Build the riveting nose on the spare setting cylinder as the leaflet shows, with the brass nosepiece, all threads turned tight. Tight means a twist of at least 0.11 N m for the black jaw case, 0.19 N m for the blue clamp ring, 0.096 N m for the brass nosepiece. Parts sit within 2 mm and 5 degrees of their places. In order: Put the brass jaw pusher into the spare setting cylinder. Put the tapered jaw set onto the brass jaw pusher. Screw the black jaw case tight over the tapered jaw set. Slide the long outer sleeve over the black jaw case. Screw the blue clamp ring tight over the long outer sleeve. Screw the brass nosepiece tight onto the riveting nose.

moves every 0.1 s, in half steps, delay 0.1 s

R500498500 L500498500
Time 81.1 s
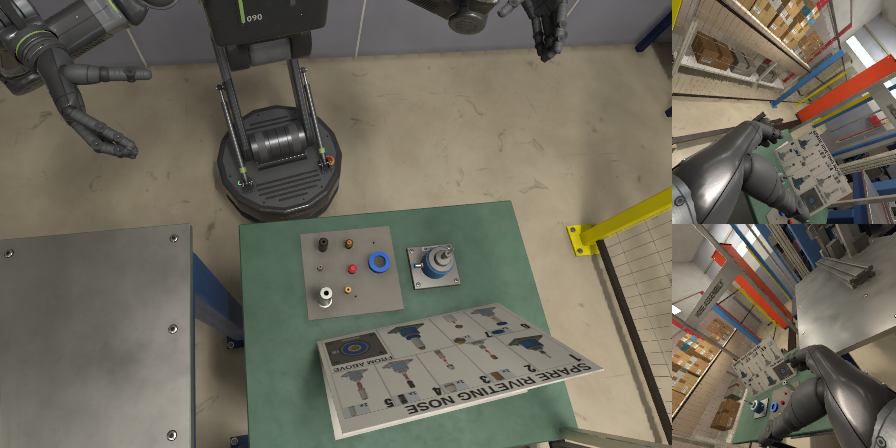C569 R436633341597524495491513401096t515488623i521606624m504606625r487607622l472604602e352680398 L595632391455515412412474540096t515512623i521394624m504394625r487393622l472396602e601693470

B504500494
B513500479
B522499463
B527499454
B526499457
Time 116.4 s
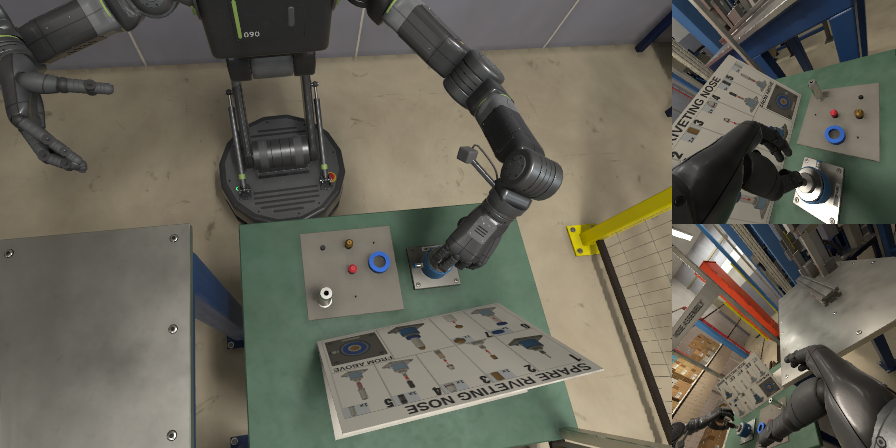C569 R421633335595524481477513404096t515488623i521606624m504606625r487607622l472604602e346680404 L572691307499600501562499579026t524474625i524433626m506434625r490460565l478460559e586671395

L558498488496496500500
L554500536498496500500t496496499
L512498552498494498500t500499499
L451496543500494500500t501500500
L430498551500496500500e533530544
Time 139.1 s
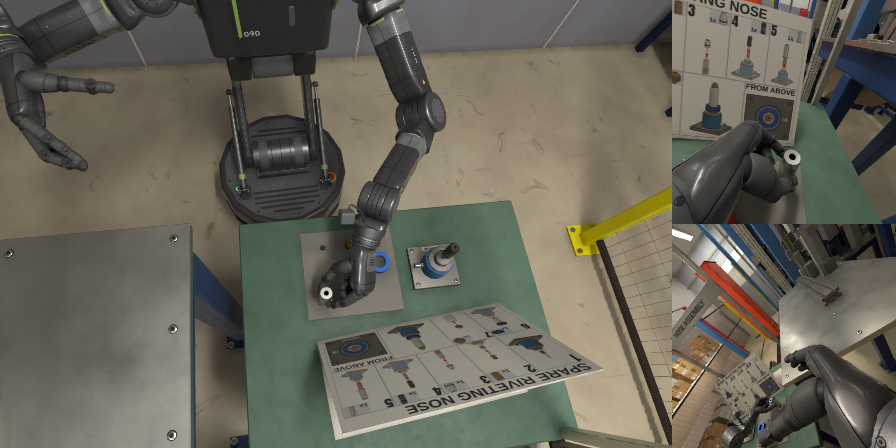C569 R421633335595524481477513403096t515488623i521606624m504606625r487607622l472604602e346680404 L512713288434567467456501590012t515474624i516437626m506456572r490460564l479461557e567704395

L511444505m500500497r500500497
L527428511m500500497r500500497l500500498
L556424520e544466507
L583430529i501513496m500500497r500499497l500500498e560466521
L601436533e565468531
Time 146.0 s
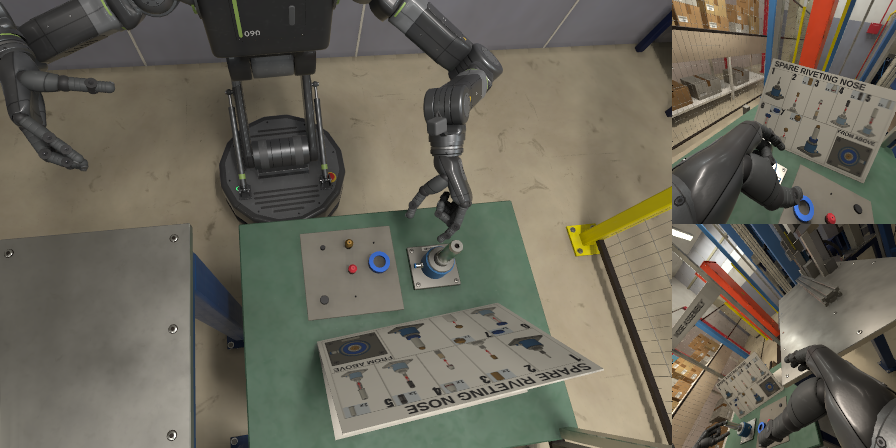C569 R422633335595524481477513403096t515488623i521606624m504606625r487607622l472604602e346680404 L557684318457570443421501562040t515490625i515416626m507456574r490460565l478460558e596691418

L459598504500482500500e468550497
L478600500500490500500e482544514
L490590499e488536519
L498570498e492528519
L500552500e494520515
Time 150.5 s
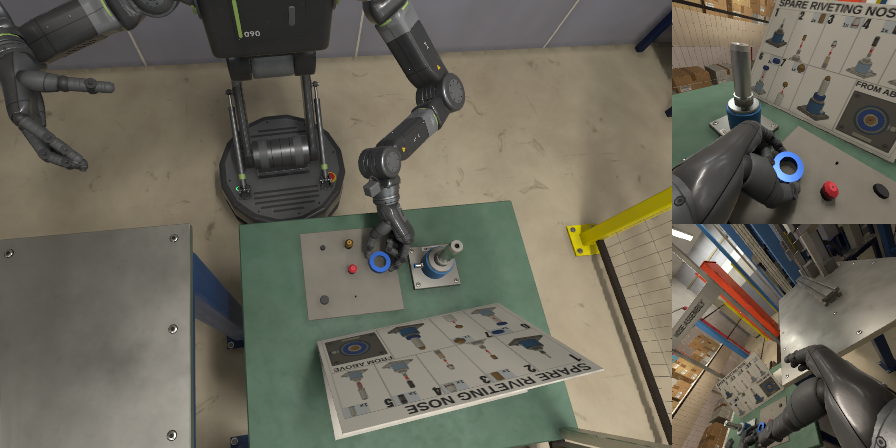C569 R421633335595524481477513403096t515488623i521606624m504606625r487607622l472604602e346680404 L543724311466571438413501549028t515484624i515426625m507456570r490460562l479460556e582710415

L509460513t501487498m500500497r500500497l500500498e516482500
L517442526e526472505
L524422539m500500497r500499497l500500498e535466510
L527408549e537462512
L535398546m500500497l500499498e539456510
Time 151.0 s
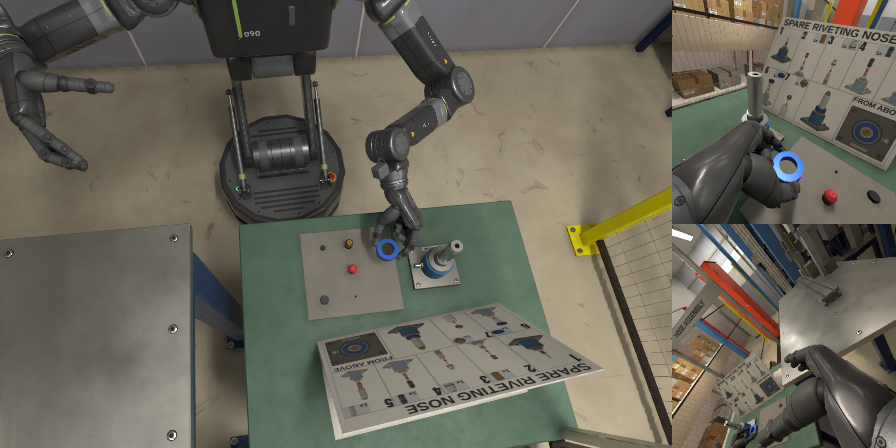C569 R421633335595524481477513403096t515488623i521606624m504606625r487607622l472604602e346680404 L546711316466571438413501549027t515483624i514426625m507456566r491459558l479460553e587706416

L545396533m500499498r499499498e536450506
L557400508e530448499
L568408481
L574414464m500500499r500498499l500499500
L577414456
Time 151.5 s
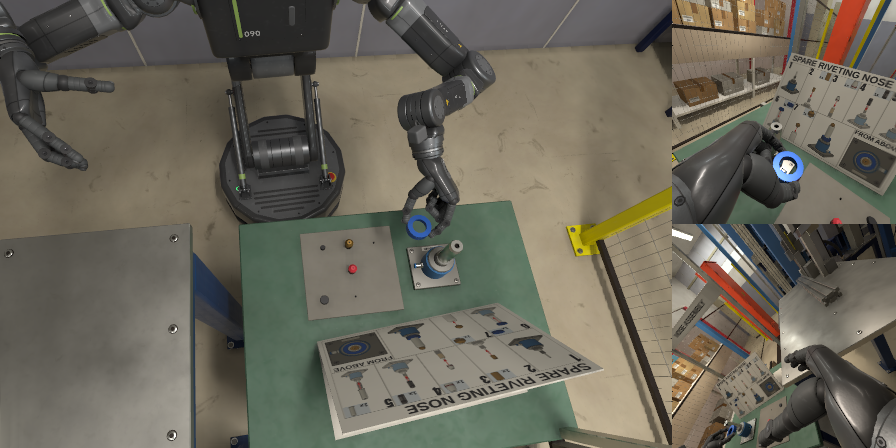C569 R421633335595524481477513403096t515488623i521606624m504606625r487607622l472604602e346680404 L559688319466571438413501549028t515483624i514426625m507455563r490458556l478459551e595694417

L573432458
L568464463
L551500473
L530526487
L510532497
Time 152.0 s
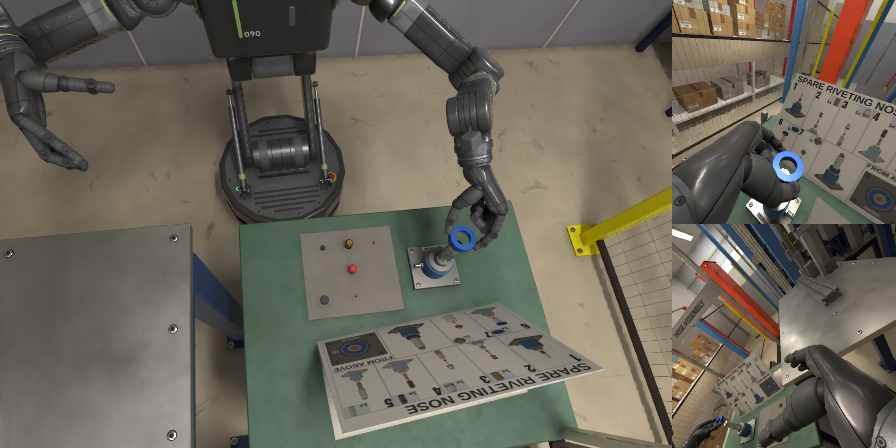C569 R422633335595524481477513403096t515488623i521606624m504606625r487607622l472604602e346680404 L574678310466571438413501550028t515483624i514426625m507455562r490457556l478458551e596687413

L502522502
L500508502
hold
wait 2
L500500502
L498504502
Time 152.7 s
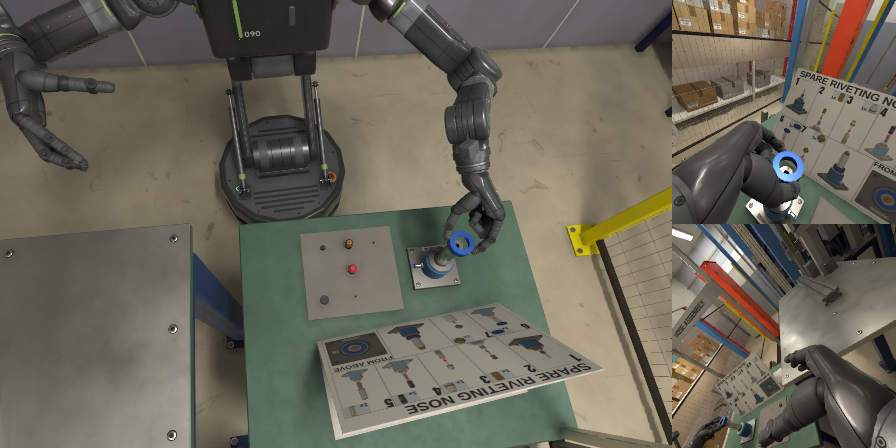C569 R422633335595524481477513403096t515488623i521606624m504606625r487607622l472604602e346680404 L575683309466571438413501549028t515483624i514426625m507455562r490457556l478458551e596689415

L498506502e504496504
L498506502
L502504502
L500508502
L502508502
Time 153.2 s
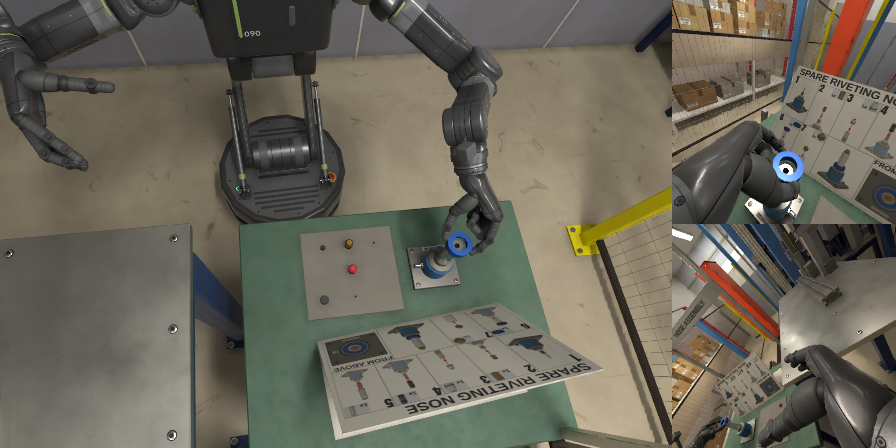C569 R422633335595524481477513403096t515488623i521606624m504606625r487607622l472604602e346680404 L575684309466571438413501549028t515483624i514426625m507455562r490457556l478458551e596689416

L500508502
L502510502t500488498i502513497
L500510502
L502512502
L500508502
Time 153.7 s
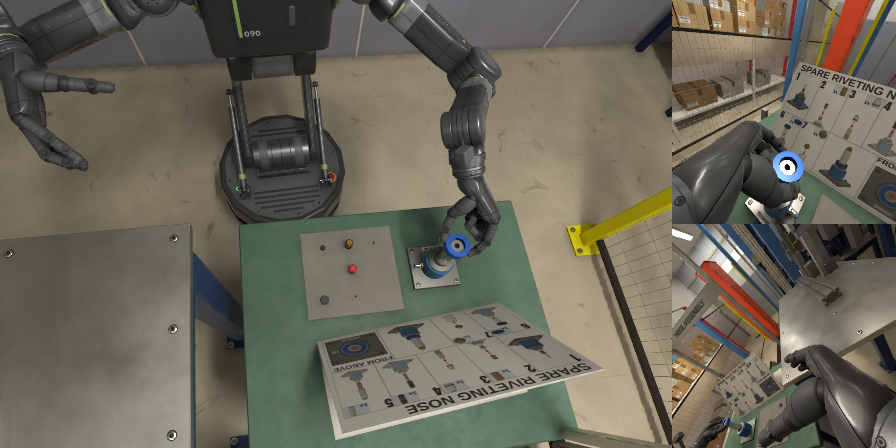C569 R422633335595524481477513403096t515488623i521606624m504606625r487607622l472604602e346680404 L575687309466571438413501549028t515483624i515427625m507455562r490457556l478458551e596690417

hold
hold
hold
hold
L502506502
L502518502
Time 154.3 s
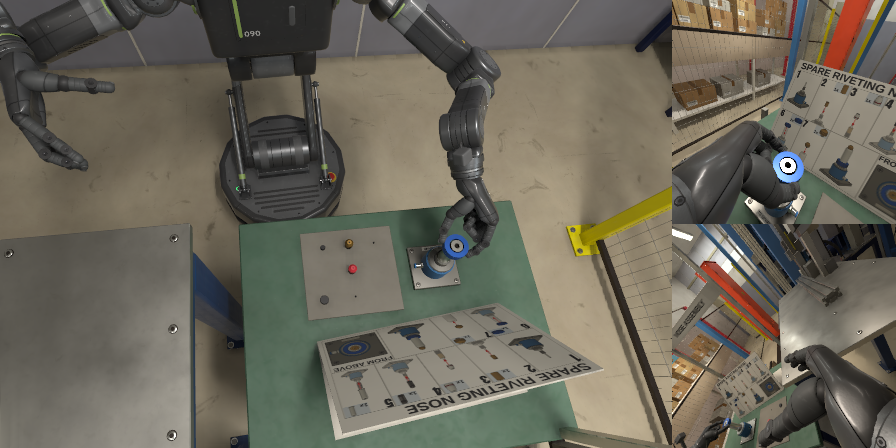C569 R422633335595524481477513403096t515488623i521606624m504606625r487607622l472604602e346680404 L575688309466571438413501549028t515484624i515427625m507455562r490457556l478458551e596691417

L502534502
L500546502
L500554502
L502556502
L502546502
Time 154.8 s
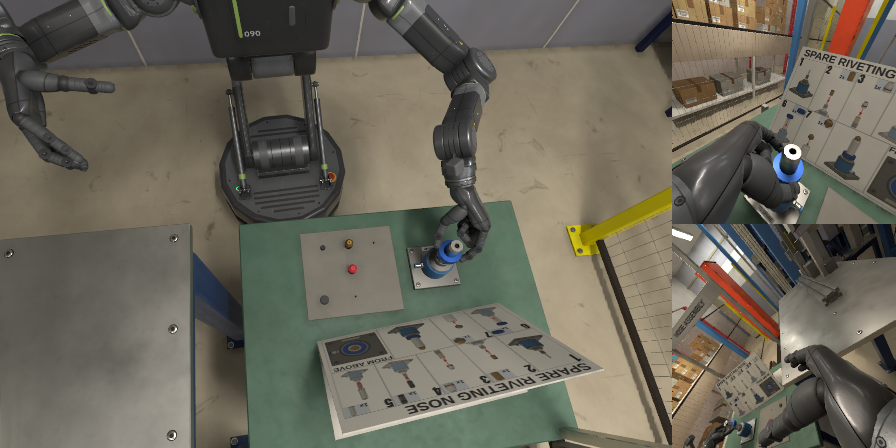C569 R422633335595524481477513403096t515488623i521606624m504606625r487607622l472604602e346680404 L575699309466571438413501549028t515484624i515427625m507455562r490457556l478458551e596695420

L500532502
L500516502
L500508502500504500500
L502502500500516500500
L504500498500532500500
